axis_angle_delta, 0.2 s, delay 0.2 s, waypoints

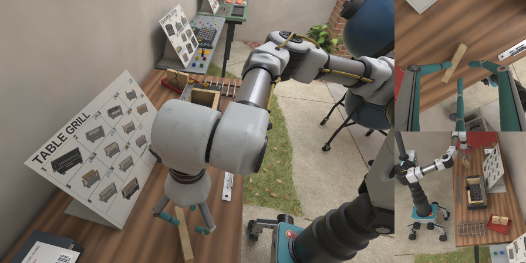R 516 267 984, -1 -1 -100, -83 -56 1, 45, tips 0 -29 199, 25 14 199, -25 15 199. Base. Camera 447 443 1462, 22 -68 -70, -94 -34 3

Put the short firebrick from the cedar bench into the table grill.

position: 0.1 1.3 -1.3; rotation: 0.42 -0.35 0.84 1.1; gripper: 4.5; thumb: 0.0 0.0 0.0; index: 0.0 0.0 0.0; middle: 0.0 -0.1 0.0
base: 0.0 0.0 0.0
